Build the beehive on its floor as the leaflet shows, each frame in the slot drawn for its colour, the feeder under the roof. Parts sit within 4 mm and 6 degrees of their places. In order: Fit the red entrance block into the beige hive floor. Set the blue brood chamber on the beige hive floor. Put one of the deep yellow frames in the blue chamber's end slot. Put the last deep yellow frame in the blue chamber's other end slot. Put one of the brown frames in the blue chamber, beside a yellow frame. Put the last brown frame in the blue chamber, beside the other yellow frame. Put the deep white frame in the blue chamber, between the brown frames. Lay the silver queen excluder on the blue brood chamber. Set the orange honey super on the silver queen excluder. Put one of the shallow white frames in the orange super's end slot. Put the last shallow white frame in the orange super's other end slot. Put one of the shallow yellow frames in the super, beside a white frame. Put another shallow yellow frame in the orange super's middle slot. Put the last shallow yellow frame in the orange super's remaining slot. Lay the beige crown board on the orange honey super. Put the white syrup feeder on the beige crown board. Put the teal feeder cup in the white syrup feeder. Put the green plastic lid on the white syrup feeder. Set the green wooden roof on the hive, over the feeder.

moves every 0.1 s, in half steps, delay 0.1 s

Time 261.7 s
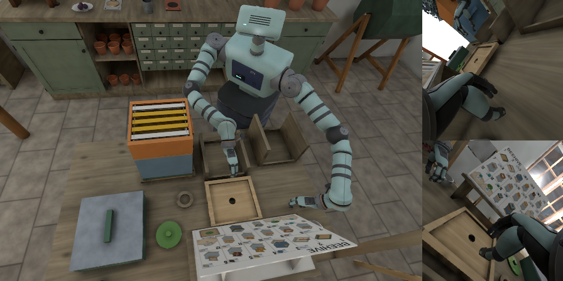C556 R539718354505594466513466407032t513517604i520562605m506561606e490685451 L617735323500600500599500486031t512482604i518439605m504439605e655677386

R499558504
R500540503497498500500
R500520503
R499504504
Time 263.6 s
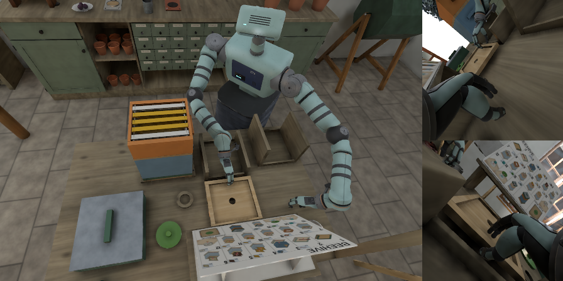C556 R538738354506593464514464408029t513519604i520562605m506561606e494694454 L616735323500600500599500486031t512482604i518439605m504439605e655677386

hold
R499500504t500495501
Rt500494501
Rt500499501i500497500m500496500
R499500504500500500500t500503501i500494500m500494500
hold
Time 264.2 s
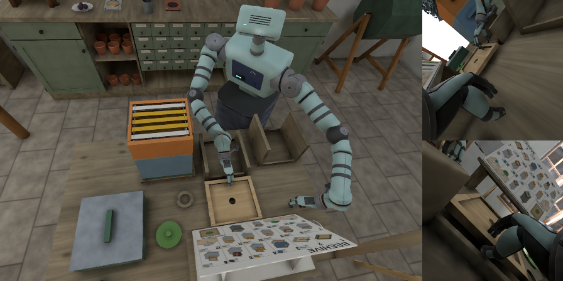C556 R538739354506593464514464408026t513522604i520560606m506560606e494694454 L616735323500600500599500486031t512482604i518439605m504439605e655677386

Rt500504500i500494500m500494500
Rt500506500i500494500m500494500
Rt500501499i500494500m500493499
Ri500499500m500492499
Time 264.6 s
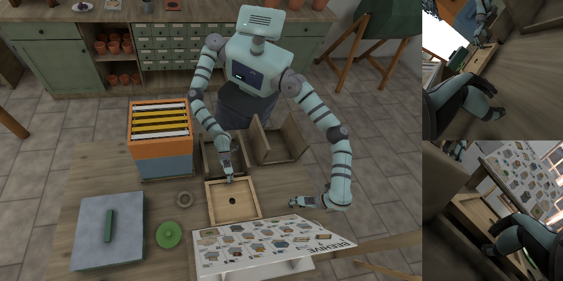C556 R538739355505593464514464408019t513524605i520554606m506557607e494695455 L616735323500600500599500486031t512482604i518439605m504439605e655677386

Rm499491498
hold
Rt500501500m499491498
Rt499500500
hold
Rm500491498
